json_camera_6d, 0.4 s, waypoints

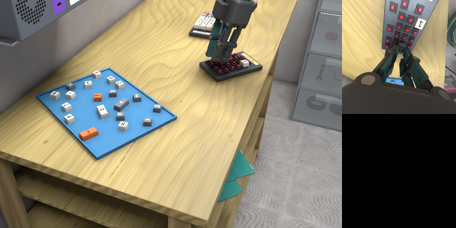R 123 -158 985, -25 83 50, 43 55 -71, 15. Camera 539, 1 -79 -61
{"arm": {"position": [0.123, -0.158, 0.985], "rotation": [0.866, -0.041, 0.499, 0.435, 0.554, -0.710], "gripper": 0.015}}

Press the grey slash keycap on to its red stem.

{"arm": {"position": [0.123, -0.155, 0.986], "rotation": [0.870, -0.035, 0.492, 0.426, 0.556, -0.714], "gripper": 0.006}}
